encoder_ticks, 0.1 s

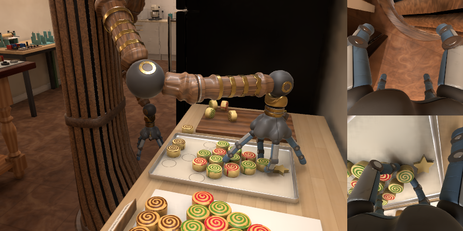R joints 58 53 -89 86 53 -92 104, 670 -368 909, -5 -2 -100, 24 -97 0, 46, tips 0 -32 179, 135 0 166, 0 33 179, -135 0 166. L joints -32 -43 5 84 6 -41 86, 66 298 524, -1 0 -100, -47 -88 0, 195, tips 0 110 179, 110 0 179, 0 -110 179, -110 0 179. Torso joints 522. Base. Camera 540 -1284 1442, -19 91 -38, 98 20 0
2711,2646,1041,3021,2651,1006,3226,46,0,-32,179,135,0,166,0,33,179,-135,0,166,1682,1554,2108,3001,2114,1583,3027,195,0,110,179,110,0,179,0,-110,179,-110,0,179,522,0,0,2048

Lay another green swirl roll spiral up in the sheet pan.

2711,2646,1041,3021,2652,1005,3226,47,0,-33,179,134,0,166,0,35,179,-135,0,167,1682,1554,2108,3001,2114,1583,3027,195,0,110,179,110,0,179,0,-110,179,-110,0,179,522,0,0,2048
